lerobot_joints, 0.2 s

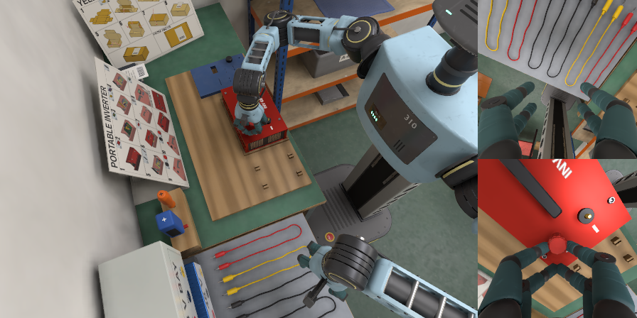R joints 56 59 -52 121 -101 104 97, 410 -232 103, 0 1 -100, -73 68 1, 19, tips 17 -17 130, 19 18 131, -19 4 126, -19 -6 126. L joints 110 63 -99 116 -78 94 -12, 420 243 182, 0 0 -100, 43 -90 0, 66, tips 18 41 131, 19 -41 131, -19 -41 131, -19 41 131. Torso joints 680. Base. Camera 578 234 896, -10 -43 -90, -93 36 -6
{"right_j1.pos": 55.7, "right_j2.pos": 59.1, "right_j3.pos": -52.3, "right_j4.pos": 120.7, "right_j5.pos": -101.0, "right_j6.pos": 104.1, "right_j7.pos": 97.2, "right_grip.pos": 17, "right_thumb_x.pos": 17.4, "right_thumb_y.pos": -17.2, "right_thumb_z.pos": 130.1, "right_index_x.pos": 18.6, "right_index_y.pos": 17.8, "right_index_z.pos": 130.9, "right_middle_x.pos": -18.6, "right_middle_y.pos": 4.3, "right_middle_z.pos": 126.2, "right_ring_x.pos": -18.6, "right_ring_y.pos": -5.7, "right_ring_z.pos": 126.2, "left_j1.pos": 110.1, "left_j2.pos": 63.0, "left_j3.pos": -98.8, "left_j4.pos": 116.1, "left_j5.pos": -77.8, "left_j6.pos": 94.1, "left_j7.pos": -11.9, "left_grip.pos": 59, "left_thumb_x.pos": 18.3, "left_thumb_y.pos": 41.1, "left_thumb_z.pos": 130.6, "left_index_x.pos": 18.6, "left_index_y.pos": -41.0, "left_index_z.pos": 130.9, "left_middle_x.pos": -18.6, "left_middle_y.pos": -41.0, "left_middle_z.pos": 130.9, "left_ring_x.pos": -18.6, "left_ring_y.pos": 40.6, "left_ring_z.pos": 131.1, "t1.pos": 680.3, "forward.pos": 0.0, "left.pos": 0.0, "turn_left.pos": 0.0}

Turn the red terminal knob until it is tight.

{"right_j1.pos": 54.9, "right_j2.pos": 59.4, "right_j3.pos": -51.2, "right_j4.pos": 120.4, "right_j5.pos": -101.1, "right_j6.pos": 104.8, "right_j7.pos": 115.3, "right_grip.pos": 3, "right_thumb_x.pos": 18.6, "right_thumb_y.pos": 8.2, "right_thumb_z.pos": 118.2, "right_index_x.pos": 17.6, "right_index_y.pos": -19.2, "right_index_z.pos": 108.9, "right_middle_x.pos": -18.6, "right_middle_y.pos": -17.7, "right_middle_z.pos": 111.2, "right_ring_x.pos": -18.6, "right_ring_y.pos": 16.3, "right_ring_z.pos": 112.2, "left_j1.pos": 110.2, "left_j2.pos": 63.2, "left_j3.pos": -98.7, "left_j4.pos": 116.6, "left_j5.pos": -77.8, "left_j6.pos": 94.1, "left_j7.pos": -11.6, "left_grip.pos": 59, "left_thumb_x.pos": 18.3, "left_thumb_y.pos": 42.1, "left_thumb_z.pos": 130.6, "left_index_x.pos": 18.6, "left_index_y.pos": -41.3, "left_index_z.pos": 130.9, "left_middle_x.pos": -18.6, "left_middle_y.pos": -41.3, "left_middle_z.pos": 130.9, "left_ring_x.pos": -18.6, "left_ring_y.pos": 40.9, "left_ring_z.pos": 131.1, "t1.pos": 680.4, "forward.pos": 0.0, "left.pos": -0.1, "turn_left.pos": 0.0}
